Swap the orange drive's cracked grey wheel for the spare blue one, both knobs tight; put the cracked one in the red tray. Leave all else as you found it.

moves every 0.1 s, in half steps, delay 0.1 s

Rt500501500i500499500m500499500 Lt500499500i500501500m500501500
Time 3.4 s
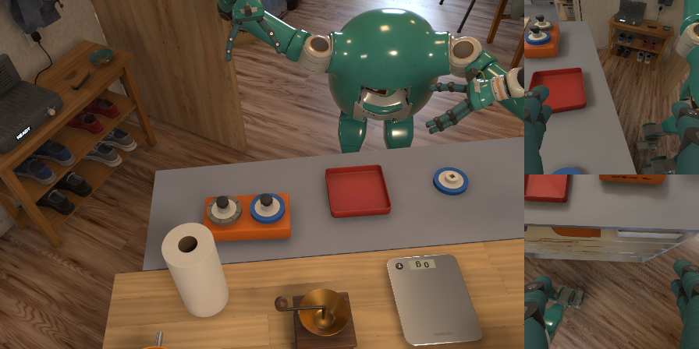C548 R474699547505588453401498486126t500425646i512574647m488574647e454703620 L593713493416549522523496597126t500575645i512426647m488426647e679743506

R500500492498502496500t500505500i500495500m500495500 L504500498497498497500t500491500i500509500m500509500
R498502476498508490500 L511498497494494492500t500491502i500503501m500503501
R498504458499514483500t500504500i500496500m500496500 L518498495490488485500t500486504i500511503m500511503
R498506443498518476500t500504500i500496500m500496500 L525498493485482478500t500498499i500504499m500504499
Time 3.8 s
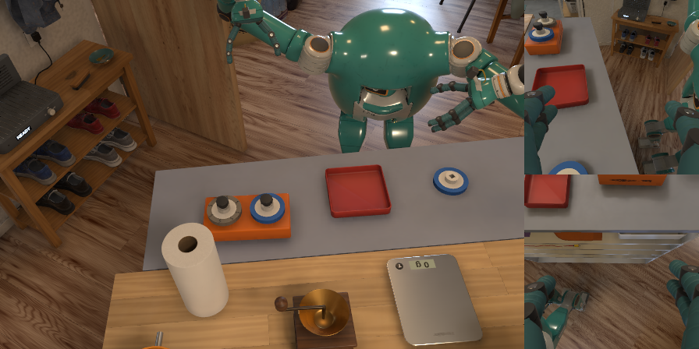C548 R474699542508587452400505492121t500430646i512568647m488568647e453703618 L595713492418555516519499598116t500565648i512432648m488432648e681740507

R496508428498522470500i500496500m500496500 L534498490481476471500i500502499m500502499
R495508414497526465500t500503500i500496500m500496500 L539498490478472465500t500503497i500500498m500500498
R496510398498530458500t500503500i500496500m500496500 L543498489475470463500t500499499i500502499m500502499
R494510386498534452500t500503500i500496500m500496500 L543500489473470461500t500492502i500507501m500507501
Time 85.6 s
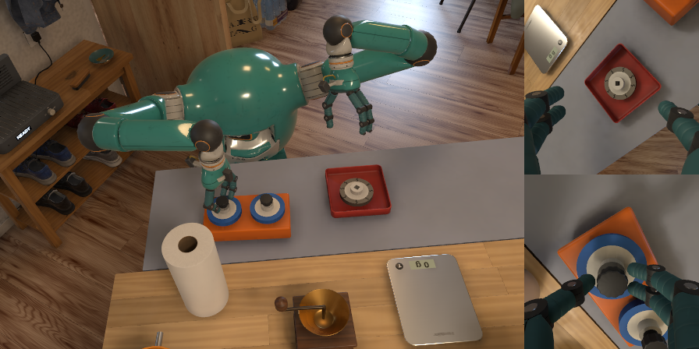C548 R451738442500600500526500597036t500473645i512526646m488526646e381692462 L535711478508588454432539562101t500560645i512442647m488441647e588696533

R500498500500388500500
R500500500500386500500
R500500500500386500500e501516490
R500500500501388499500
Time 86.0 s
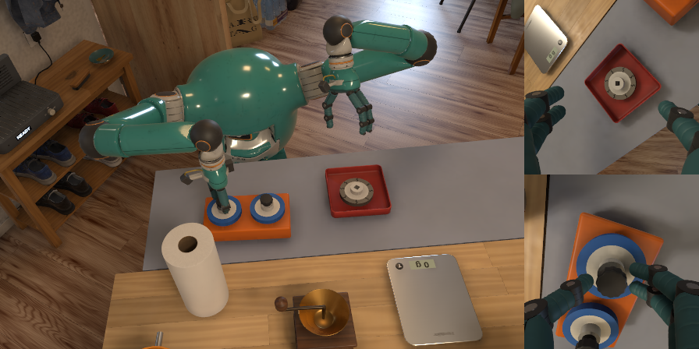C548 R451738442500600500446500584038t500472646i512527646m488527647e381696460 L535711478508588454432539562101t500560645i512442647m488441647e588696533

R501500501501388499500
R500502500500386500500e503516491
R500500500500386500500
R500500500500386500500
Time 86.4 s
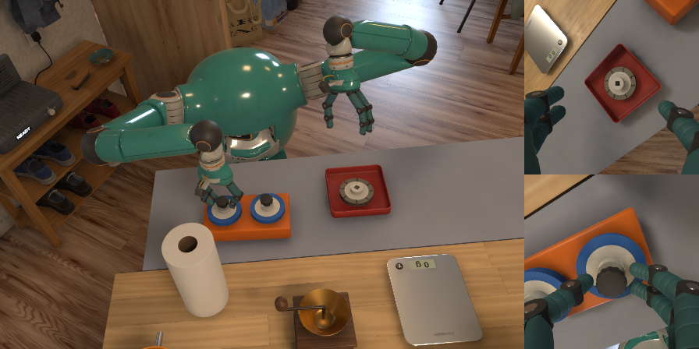C548 R451738442500600500401500516038t500472646i512527646m488527647e382700457 L535711478508588454432539562101t500560645i512442647m488441647e588696533

R500500500501388499500e503518491
R500500500500388500500e499498501
R500500500499388499500
R500500500500386497500e499504499
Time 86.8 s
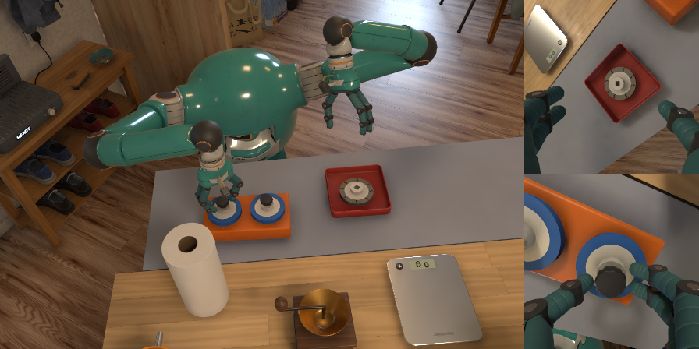C548 R452738442500600500421500438038t500472646i512527646m488527647e382702457 L535711478508588454432539562101t500560645i512442647m488441647e588696533

R500502500501386499500e499498501
R500500500500388500500
R500498500500388500500t500505500i500497501m500495500e501502499
R500500500500386500500t500511500i500490501m500494500e500500500
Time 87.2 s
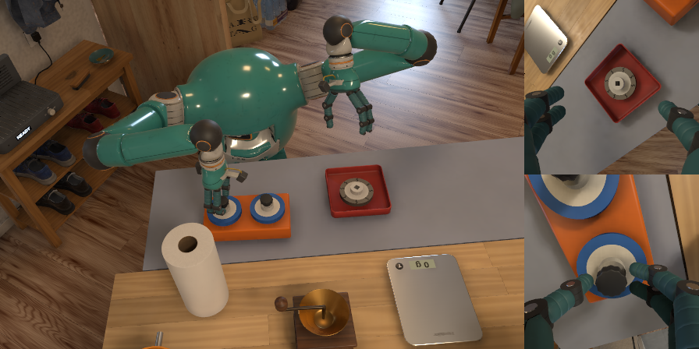C548 R451738442500600500493500400037t500473646i512526646m488526647e382702456 L535711478508588454432539562101t500560645i512442647m488441647e588696533

R500500500500386500500t500506500m500494500e499492504
R500502500500388500500t500500499i500494500m500494500
R499500499501396499500t500503499i500498499m500499499e501508496
R499500499501438499500t500512497i500493497m500494498
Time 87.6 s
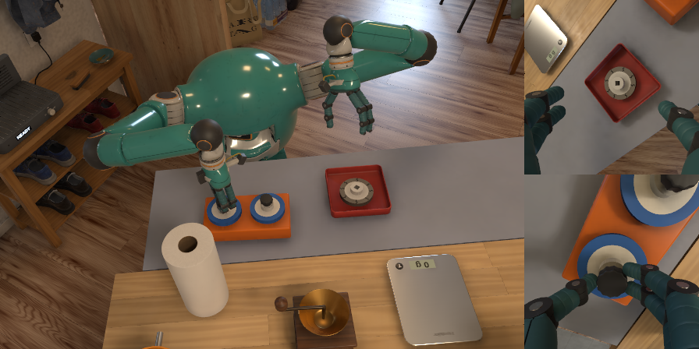C548 R451738442500600500567500426026t500477646i512520647m488520647e382703456 L535711478508588454432539562101t500560645i512442647m488441647e588696533

R500500500500490500500t500520493i500486495m500490496
R500500500499534501500t500523491i500482493m500486495
R501500499500562500500t500523490i500481493m500485495
R501500499500586500500
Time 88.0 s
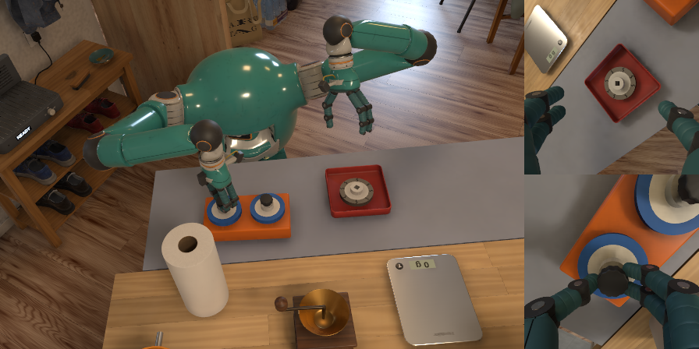C548 R451738442500600500556500417022t500480645i512519647m488519646e382702456 L535711478508588454432539562101t500560645i512442647m488441647e588696533

R501500499500604500500t500522491i500482493m500486495e497484509
R501500499499612501500t500521491m500487495
R500500497499614501500i500483494e498478511
R500500497500614500500t500520492m500488496
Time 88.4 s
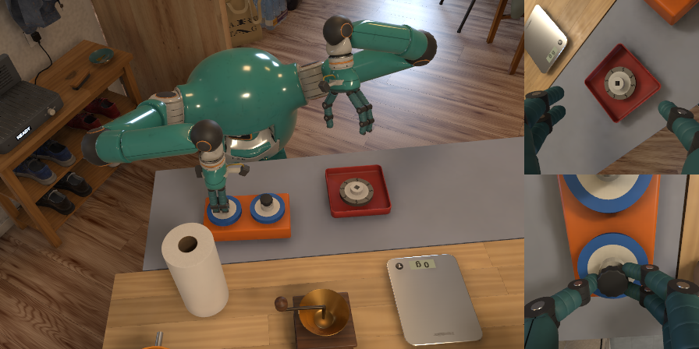C548 R452738442500600500481500402022t500479645i512519647m488519646e382698458 L535711478508588454432539562101t500560645i512442647m488441647e588696533

R500500497500614500500i500484494
R500500497499616501500e499478513
R500500497499616501500
R497500497499614501500
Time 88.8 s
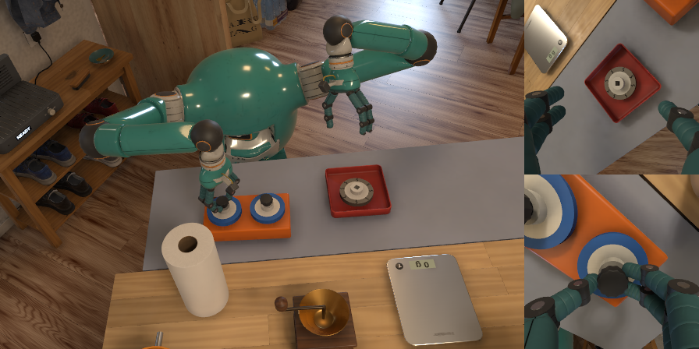C548 R452738442500600500414500449022t500480645i512519647m488519646e381694461 L535711478508588454432539562101t500560645i512442647m488441647e588696533

R497500497500614500500
R497500497500614500500
R497500497499614501500
R497500497500616503500
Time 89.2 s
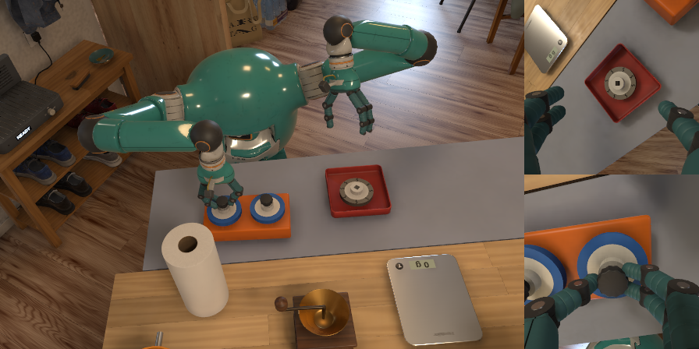C548 R452738442501600500404501529022t500480645i512519647m488519646e381692462 L535711478508588454432539562101t500560645i512442647m488441647e588696533

R496500499500616503500e501478514
R497500500499614501500
R497500500499614501500e499490507
R497500500500614500500e500504497
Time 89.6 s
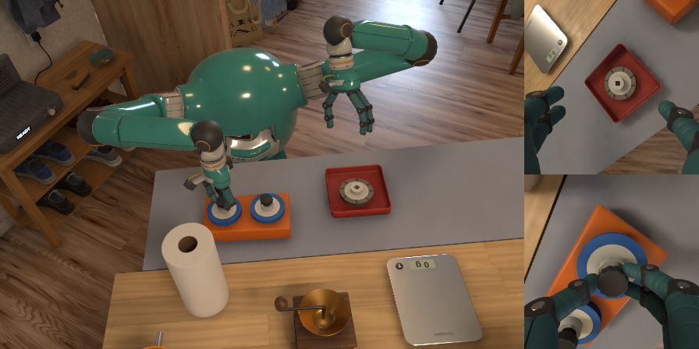C548 R452738442500600499457501590022t500480645i512519647m488519646e381688464 L535711478508588454432539562101t500560645i512442647m488441647e588696533

R497500500501614501500
R497500500501614501500e499502499
R499500501499614501500
R499500501500614500500e500500500
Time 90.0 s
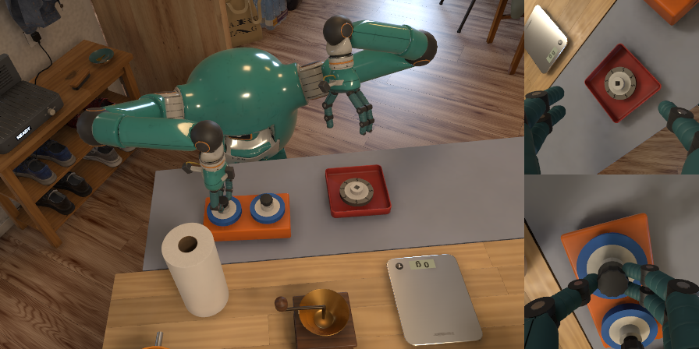C548 R452738442500600500539500592022t500480645i512519647m488519646e381688464 L535711478508588454432539562101t500560645i512442647m488441647e588696533

R499500501500614500500
R499500501500614500500
R499500501500606500500
R500500500500566500500
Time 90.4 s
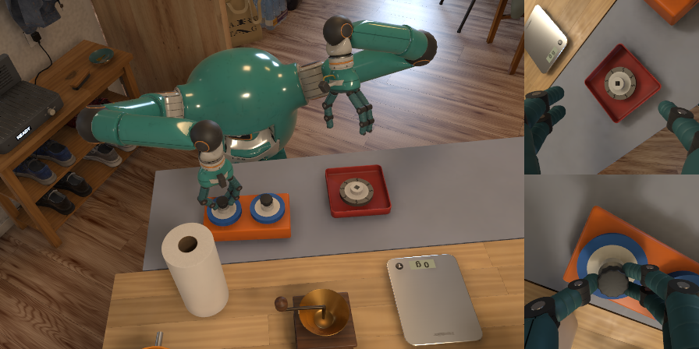C548 R451738442500600500594500535022t500480645i512519647m488519646e381687466 L535711478508588454432539562101t500560645i512442647m488441647e588696533

R500500500501526501500t500516494i500486495m500490497
Rt500513495i500488496m500493498
R500500500500500500500
Rt500510496i500491497m500494498
R501498501500502500500t500504499i500497499m500498499
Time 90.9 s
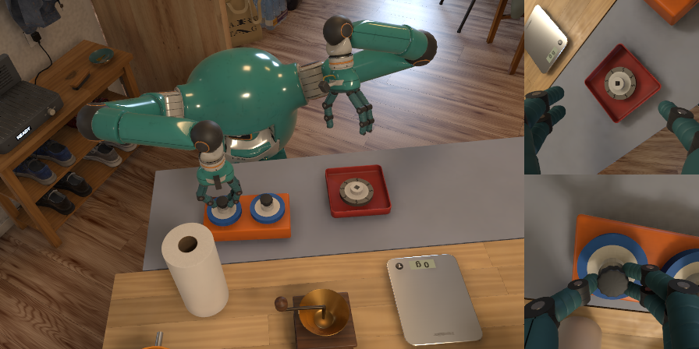C548 R451738442500600500597500524023t500479645i512520647m488519646e382686466 L535711478508588454432539562101t500560645i512442647m488441647e588696533

R500498503500506500500t500499500i500501500m500501500
R500498503500502500500t500498500i500502500m500502500
R499498501500490500500t500497500i500503500m500503500
R500500500500454500500t500496500i500504500m500504500
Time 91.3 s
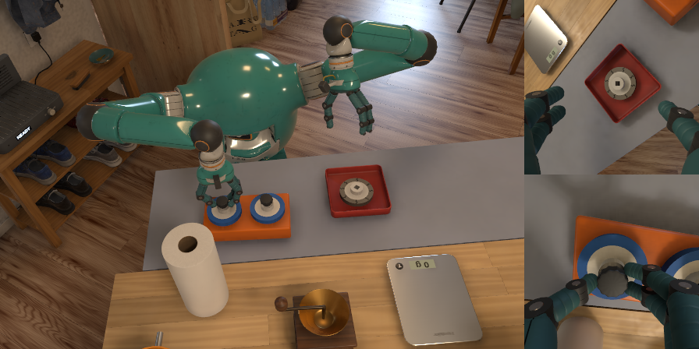C548 R451738442500600500597500525028t500476646i512522647m488522646e382686466 L535711478508588454432539562101t500560645i512442647m488441647e588696533

R500500500500418500500t500495500i500506500m500507500
R500500500501398499500m500505500
R500500500501390499500
R501500499500388500500
